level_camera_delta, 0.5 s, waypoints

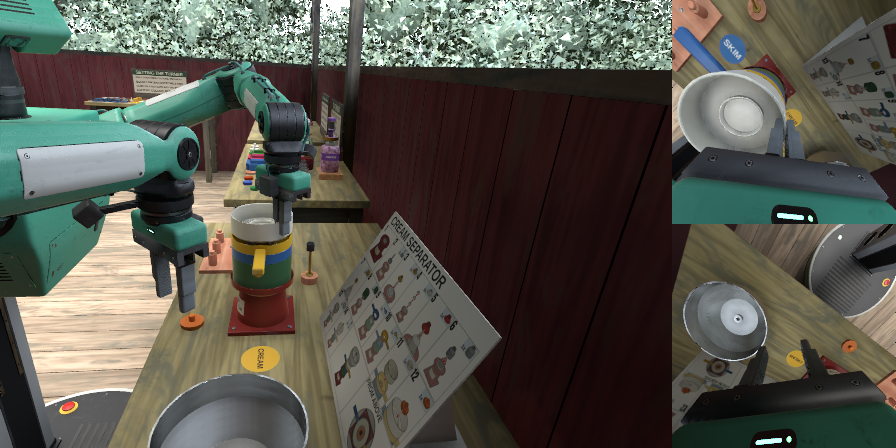R -213 316 493, 0 100 -1, -79 0 61, 48. L -91 306 742, 0 100 0, 75 0 -66, 4. Base. Camera 537, 2 37 93, 100 -6 0

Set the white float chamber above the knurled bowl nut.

R500500500 L499509500500500500501 B500500500
